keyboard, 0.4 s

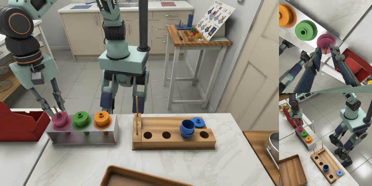R -302 372 380, 0 100 -1, -64 -1 -77, 26. Camera 533, -1 63 77, 100 2 0

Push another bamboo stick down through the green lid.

> d14 r57 s1
